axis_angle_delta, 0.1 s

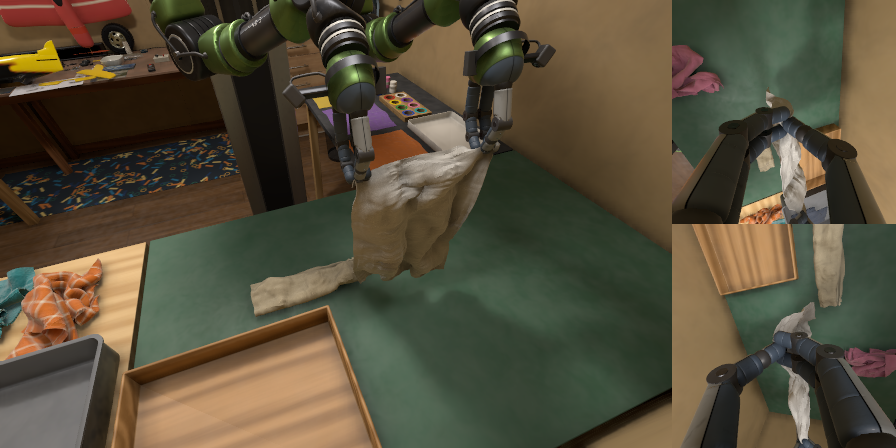R 645 75 344, 26 0 -97, -96 9 -26, 0, tips 0 -7 141, 12 -2 145, -12 -4 143. L 646 292 346, 26 -1 -97, 94 -25 25, 0, tips 0 7 144, 12 -2 146, -12 -3 146. Base. Camera 986 -65 600, -68 21 -70, 32 95 -4

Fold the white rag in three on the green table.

right position: 0.0 0.0 0.0; thumb: 0.0 1.7 -1.0; index: 0.0 -1.6 -1.0; middle: 0.0 -1.2 -0.8
left position: 0.0 0.0 0.0; thumb: 0.0 -2.5 -1.5; index: 0.0 1.9 -1.1; middle: 0.0 2.1 -1.2
base: 0.0 0.0 0.0
